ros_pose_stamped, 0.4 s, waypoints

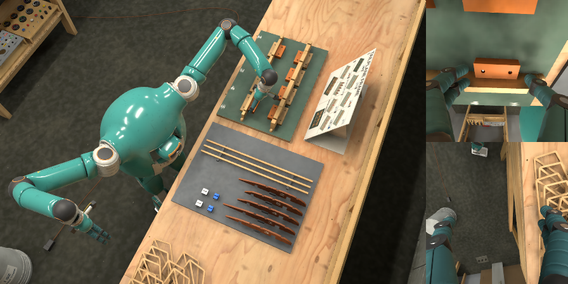R 225 -455 236, 4 3 -100, 98 18 5, 126, tips 0 -75 146, 12 74 147, -12 74 147. L 259 463 65, -23 -7 -97, 29 -96 0, 86, tips 0 52 145, 12 -51 146, -12 -51 147. Base. Camera 880 -369 1681, -35 30 -89, 73 68 -6
right_pose: {position: {x: 0.2252, y: -0.4550, z: 0.2364}, orientation: {x: 0.640, y: 0.768, z: 0.024, w: 0.008}}
right_gripper: {position: 0.1261}
right_thumb: {thumb_x: 0.0000, thumb_y: -0.0749, thumb_z: 0.1456}
right_index: {index_x: 0.0115, index_y: 0.0736, index_z: 0.1467}
right_middle: {middle_x: -0.0115, middle_y: 0.0737, middle_z: 0.1467}
left_pose: {position: {x: 0.2587, y: 0.4632, z: 0.0651}, orientation: {x: 0.982, y: 0.145, z: -0.120, w: 0.019}}
left_gripper: {position: 0.0861}
left_thumb: {thumb_x: 0.0000, thumb_y: 0.0521, thumb_z: 0.1455}
left_index: {index_x: 0.0115, index_y: -0.0511, index_z: 0.1463}
left_middle: {middle_x: -0.0115, middle_y: -0.0510, middle_z: 0.1465}
base: {forward: 0.0000, left: 0.0000, turn_left: 0.000}

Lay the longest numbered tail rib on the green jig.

right_pose: {position: {x: 0.2246, y: -0.4559, z: 0.2364}, orientation: {x: 0.640, y: 0.768, z: 0.024, w: 0.008}}
left_pose: {position: {x: 0.2641, y: 0.4573, z: 0.0751}, orientation: {x: 0.982, y: 0.145, z: -0.121, w: 0.019}}
left_gripper: {position: 0.0788}
left_thumb: {thumb_x: 0.0000, thumb_y: 0.0452, thumb_z: 0.1455}
left_index: {index_x: 0.0115, index_y: -0.0463, index_z: 0.1462}
left_middle: {middle_x: -0.0115, middle_y: -0.0470, middle_z: 0.1465}
base: {forward: 0.0003, left: -0.0004, turn_left: 0.000}
